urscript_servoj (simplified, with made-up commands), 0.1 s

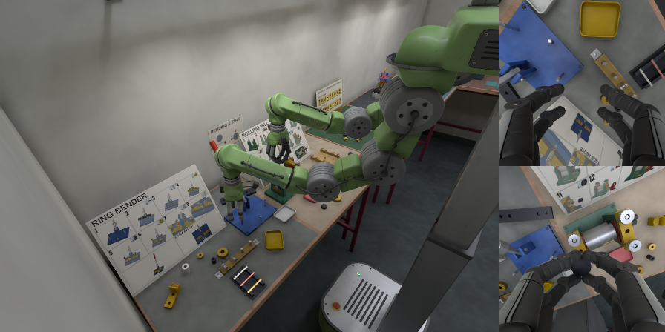R joints -37 37 18 56 57 -144 -153, 528 137 215, -1 -1 -100, -39 -92 1, 1, tips 20 -8 146, 18 9 146, -18 7 145, -18 -9 146. L joints 30 8 38 64 127 139 52, 488 433 148, 0 -1 -100, -72 70 -1, 49, tips 19 33 147, 18 -32 146, -18 -32 146, -18 32 146. Torso joints 831. Base. Camera -63 849 841, 61 -55 -58, -71 -71 -7
right: servoj([-0.6414, 0.6448, 0.3084, 0.9761, 0.9950, -2.5174, -2.6717])
right: rq_move(253)
right: set_thumb([0.020, -0.008, 0.146])
right: set_index([0.018, 0.009, 0.146])
right: set_middle([-0.018, 0.007, 0.145])
right: set_ring([-0.018, -0.009, 0.146])
left: servoj([0.5252, 0.1327, 0.6565, 1.1093, 2.2121, 2.4346, 0.9106])
left: rq_move(156)
left: set_thumb([0.019, 0.033, 0.147])
left: set_index([0.018, -0.032, 0.146])
left: set_middle([-0.018, -0.032, 0.146])
left: set_ring([-0.018, 0.032, 0.146])
set_torso([0.831])
set_base([0.000, 0.000, 0.0000])

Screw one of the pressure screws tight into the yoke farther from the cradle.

right: servoj([-0.6417, 0.6522, 0.2735, 0.9873, 0.9540, -2.4613, -2.7201])
right: rq_move(255)
right: set_thumb([0.019, -0.008, 0.146])
right: set_index([0.018, 0.007, 0.146])
right: set_ring([-0.018, -0.007, 0.145])
left: servoj([0.5249, 0.1310, 0.6582, 1.1100, 2.2109, 2.4367, 0.9094])
left: rq_move(155)
